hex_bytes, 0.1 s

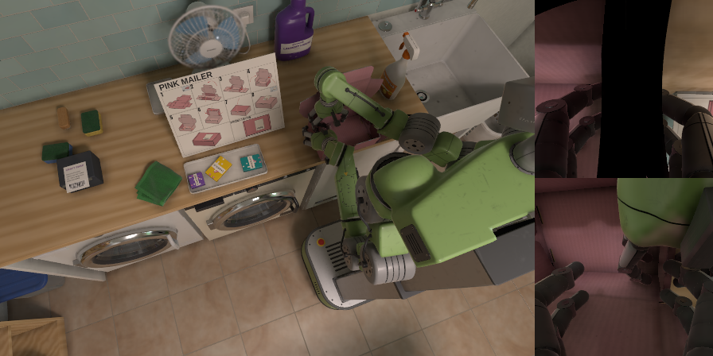R 248 1022 635, 17 98 8, -93 19 -30, 84, tips 19 -50 147, 18 50 146, -18 50 146, -18 -50 146. L 201 1082 624, -23 64 73, -95 0 -30, 28, tips 18 22 146, 18 -22 147, -18 -22 146, -18 22 146. Base. Camera 2021, 2 93 36, 100 -2 0

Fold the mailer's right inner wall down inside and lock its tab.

8087B778580080080044E8007B480180085180080084A8008007AF80080480B7F3800800800B658008548098007B58018007B5801800856801800800800
